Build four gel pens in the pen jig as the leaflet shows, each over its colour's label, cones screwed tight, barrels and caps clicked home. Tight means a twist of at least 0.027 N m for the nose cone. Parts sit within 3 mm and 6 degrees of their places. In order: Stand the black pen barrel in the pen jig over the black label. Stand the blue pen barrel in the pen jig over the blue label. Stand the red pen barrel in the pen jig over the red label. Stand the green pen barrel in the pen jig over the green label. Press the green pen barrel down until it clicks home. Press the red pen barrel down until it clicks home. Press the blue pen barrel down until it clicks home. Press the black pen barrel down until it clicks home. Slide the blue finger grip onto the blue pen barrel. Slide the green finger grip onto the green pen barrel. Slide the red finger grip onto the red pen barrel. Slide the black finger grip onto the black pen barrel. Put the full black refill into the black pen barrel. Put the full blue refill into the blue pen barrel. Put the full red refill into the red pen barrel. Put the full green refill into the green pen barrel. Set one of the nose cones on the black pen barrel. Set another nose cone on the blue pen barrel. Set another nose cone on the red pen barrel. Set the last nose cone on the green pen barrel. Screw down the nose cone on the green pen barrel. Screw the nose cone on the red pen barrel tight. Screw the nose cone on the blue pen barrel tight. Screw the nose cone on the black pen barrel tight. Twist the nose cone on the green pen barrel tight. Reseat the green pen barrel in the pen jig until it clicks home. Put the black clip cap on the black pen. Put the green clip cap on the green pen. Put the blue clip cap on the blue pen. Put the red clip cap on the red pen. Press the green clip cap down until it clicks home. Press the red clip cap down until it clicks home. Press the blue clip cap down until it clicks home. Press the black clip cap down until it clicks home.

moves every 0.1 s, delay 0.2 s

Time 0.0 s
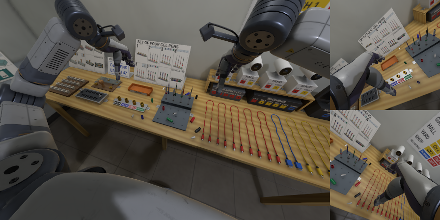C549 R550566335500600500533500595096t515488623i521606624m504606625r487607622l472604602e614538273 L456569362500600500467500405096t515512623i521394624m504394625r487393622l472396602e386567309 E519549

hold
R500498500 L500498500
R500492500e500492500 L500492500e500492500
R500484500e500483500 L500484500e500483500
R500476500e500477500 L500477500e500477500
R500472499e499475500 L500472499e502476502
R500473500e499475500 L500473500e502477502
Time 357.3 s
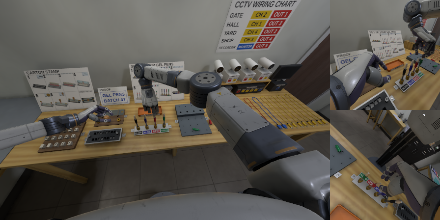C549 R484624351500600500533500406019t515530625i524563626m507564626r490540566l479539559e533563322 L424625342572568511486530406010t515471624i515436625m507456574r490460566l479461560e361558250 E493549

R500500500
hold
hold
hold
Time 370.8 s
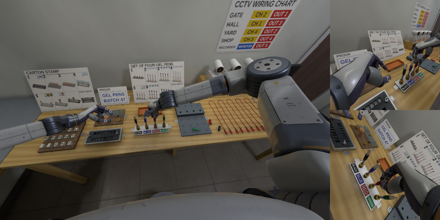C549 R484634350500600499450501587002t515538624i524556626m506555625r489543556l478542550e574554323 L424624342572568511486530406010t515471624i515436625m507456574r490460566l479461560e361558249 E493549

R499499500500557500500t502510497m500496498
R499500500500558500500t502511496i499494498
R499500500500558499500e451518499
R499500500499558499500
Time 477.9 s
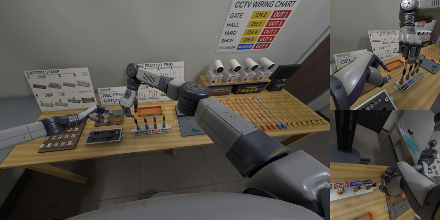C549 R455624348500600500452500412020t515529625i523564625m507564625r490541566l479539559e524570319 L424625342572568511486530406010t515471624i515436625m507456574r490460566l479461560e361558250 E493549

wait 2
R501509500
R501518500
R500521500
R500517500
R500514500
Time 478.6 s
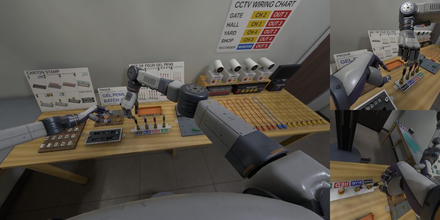C549 R456628348500600500452500412020t515529625i523564625m507564625r490541566l479539559e523572318 L424625342572568511486530406010t515471624i515436625m507456574r490460566l479461560e361558250 E493549

R500511500
R500507500
hold
hold
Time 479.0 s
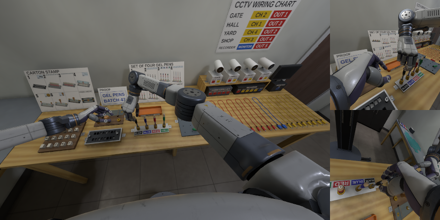C549 R456634348500600500452500412020t515529625i523564625m507564625r490541566l479539559e521574317 L424625342572568511486530406010t515471624i515436625m507456574r490460566l479461560e361558250 E493549

hold
Rt500506500i500495500m500495500
hold
Rt499506500i500495500m500495500
Rt499506500i500495500m500495500
Rt500505500i500495500m500499500
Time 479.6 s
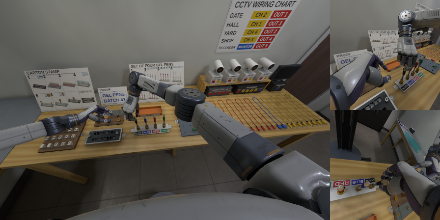C549 R456634348500600500452500412012t516534625i523561626m507560625r490541566l479539559e521575317 L424625342572568511486530406010t515471624i515436625m507456574r490460566l479461560e361558250 E493549

Ri500499500m500501500
Rt501505498i500498499m499497499
Rt501509497i499496498m499494498r500500497l500500498
R500501500t501508497i499495498
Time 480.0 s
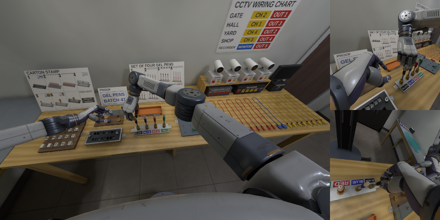C549 R456634348500600500452500412006t515538625i524558626m507559626r490541566l479539559e521575317 L424625342572568511486530406010t515471624i515436625m507456574r490460566l479461560e361558250 E493549

Rt501508497i499494498m500494498r500500497l501500497
R500501500500508500500m500495498r500500497
R500501501500522500500l501500498e538505513
R501501500500533500500r500500497l500500498
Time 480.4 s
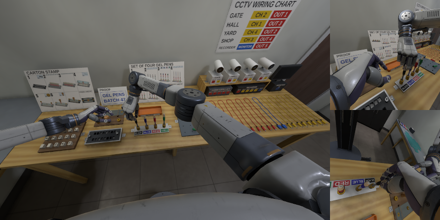C549 R456634348500600500452500412003t515539624i524556625m506557625r490541563l479539557e523575317 L424625342572568511486530406010t515471624i515436625m507456574r490460566l479461560e361558250 E493549

R501500500500541500500t500510497l500500498
R501500500500548500500t500511497i498494498r500500497l500500498e558502510
R500500500500550501500t501512496m500495498l500501498e553491508
R500500499500545501500i498493498r499501498
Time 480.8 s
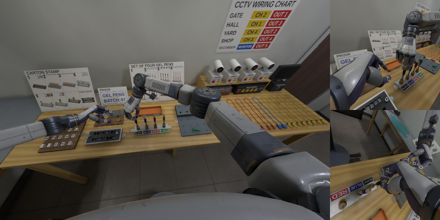C549 R456634348501600500422501438003t515539624i524556625m506556625r490541560l479539554e539577322 L424625342572568511486530406010t515471624i515436625m507456574r490460566l479461560e361558250 E493549

R500501500500540501500l500501499
R500501500500538501500r500501499l500501499
R500501500500537501500e511486502
R500501499500536500500t500511496r500501499l500501499e506505499
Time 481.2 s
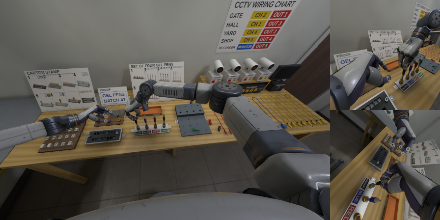C549 R456634348501600500400501497002t515539624i524557626m506556625r490541557l479540552e555572324 L424625342572568511486530406010t515471624i515436625m507456574r490460566l479461560e361558250 E493549

R500501500500537500500e501523496
R499501501500544500500e493527495
R499501501500550500500
R499501501501554500500
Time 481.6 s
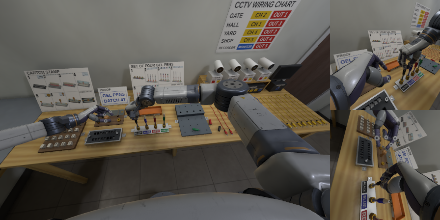C549 R456634347500600500415500553002t515539624i524556626m506556625r490542556l478542551e558576324 L424625342572568511486530406010t515471624i515436625m507456574r490460566l479461560e361558250 E493549

R499500501501556499500
R499500501500558499500e452510492
R499500501500558499500
R500500501500558499500e445505486
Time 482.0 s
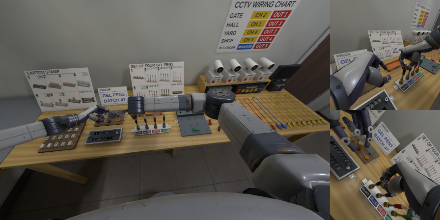C549 R456634347499600500464500593002t515539624i524556626m506556625r490542556l478542551e549581322 L424625342572568511486530406010t515471624i515436625m507456574r490460566l479461560e361558250 E493549

R500501500500554499500e449497486
R500500500500535499500
R501500500500515499500
hold
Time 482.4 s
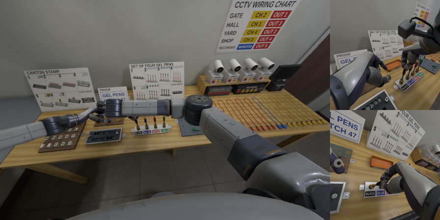C549 R455634347499600500548500588003t514538624i523555625m506556625r490542556l478542551e525582316 L424625342572568511486530406010t515471624i515436625m507456574r490460566l479461560e361558250 E493549

Rt501509497i499496498m500498499r500501499
Rt502510497m500497499
Rt501505498i500498499m500498499
Rt500501500i500499500m500499500r500499501
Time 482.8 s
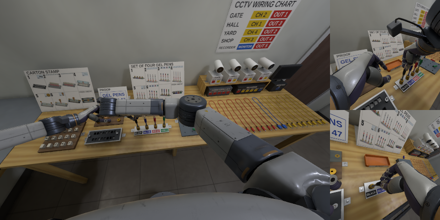C549 R455634347499600500553500585003t514538625i524556625m506556625r490543556l478542551e525582316 L424625342572568511486530406010t515471624i515436625m507456574r490460566l479461560e361558250 E493549

Rt500498500i500502500m500502500
Rt500497500i500504500m500505500
Rt500494499i500507500m500508500r500499502l500499501
Rm500505500r500498503l501497503
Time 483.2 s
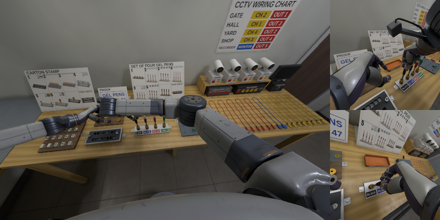C549 R455634347500600500553500585007t515535625i524557625m506557625r490542556l478542551e525582316 L424625342572568511486530406010t515471624i515436625m507456574r490460566l479461560e361558250 E493549

R499500500i500503500r500499505l501498505
Rt500499500l500499503
R500500500500488500500t500501500r500500503l500500502
R500500500500467500500r500500502l500500502e530491513
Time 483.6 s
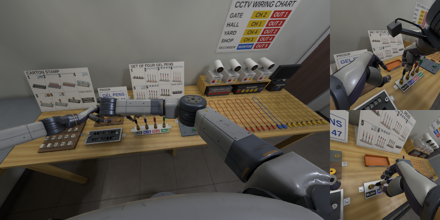C549 R455634347500600500553500585018t514530624i524563625m506563625r490540560l479539554e525582316 L424625342572568511486530406010t515471624i515436625m507456574r490460566l479461560e361558250 E493549

R502500501500450500500r500500502
R502500501500444500500r500500502l500500502
R502500500500443500500r500500502e550491511
R501499500500443500500r500500502l501500502
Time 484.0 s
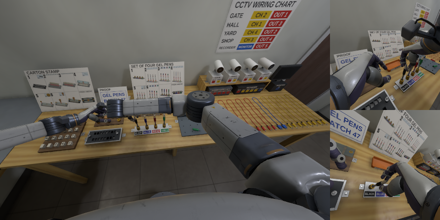C549 R455634347500600500517500599017t515531624i524563625m506563625r490540563l478539557e535579320 L424625342572568511486530406010t515471624i515436625m507456574r490460566l479461560e361558250 E493549

R501499500500444500500e541487506
R500500501499448501500e531485504
R500499501499452501500e519480504
R500499502499457501500
